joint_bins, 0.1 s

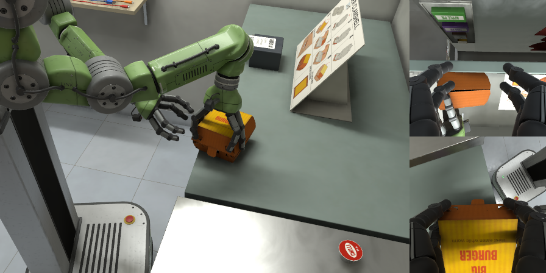R joints -21 -10 65 47 105 152 -14, 450 -101 923, -14 -24 -96, -84 54 0, 83, tips 18 -50 146, 18 49 147, -18 70 149, -18 -70 149. L joints -51 -52 29 97 -52 -38 -5, 366 35 861, 84 -28 -47, 31 95 0, 79, tips 18 48 146, 18 -48 146, -18 -48 146, -18 48 147. Torso joints 782. Base. Camera 342 -836 1616, 8 73 -68, 100 -8 3

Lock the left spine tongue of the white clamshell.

129 128 130 123 136 129 160 167 128 128 128 128 128 128 128 128 128 128 128 128 128 131 124 128 126 129 130 162 128 128 128 128 128 128 128 128 128 128 128 128 131 128 128 128
